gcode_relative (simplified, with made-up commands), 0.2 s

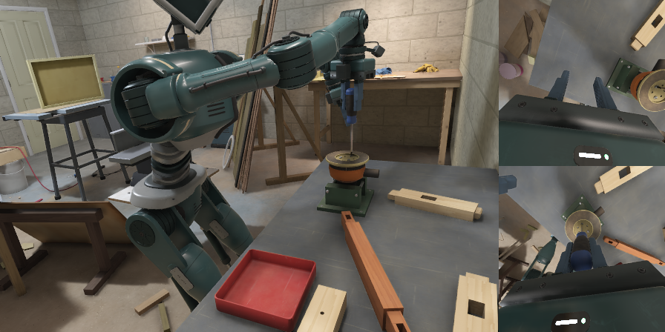R 463 96 1047, 0 1 -100, 77 -63 0, 28. L 455 300 958, 31 0 -95, -3 -100 -1, 46. Base. Camera 464 -837 1227, -30 89 -34, 95 28 -10

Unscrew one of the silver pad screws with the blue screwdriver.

T1 G91 G1 X0.3 Y-0.4 Z4.0 A0.0 B0.0 C0.0 S0.2
